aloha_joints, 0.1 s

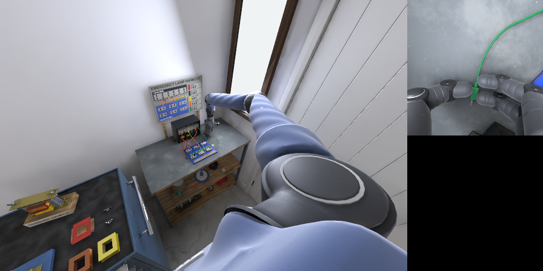R joints 71 54 -92 51 -69 2 -26, 812 -740 799, 1 0 -100, -39 92 0, 6, tips 0 -16 155, 15 13 157, -15 13 157. Torso joints 819. Base. Head -41 41. Camera 120 -64 1642, 56 -49 -67, -66 -75 0
[1.248, 0.948, -1.611, 0.888, -1.206, 0.040, -0.452, 0.04, 0.000, -0.016, 0.155, 0.015, 0.013, 0.157, -0.015, 0.013, 0.157, 0.819, 0.000, 0.000, 0.000, -0.718, 0.721]

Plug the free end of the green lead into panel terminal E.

[1.246, 0.945, -1.612, 0.884, -1.203, 0.039, -0.452, 0.04, 0.000, -0.016, 0.157, 0.015, 0.012, 0.159, -0.015, 0.012, 0.159, 0.819, 0.000, 0.000, 0.000, -0.718, 0.721]
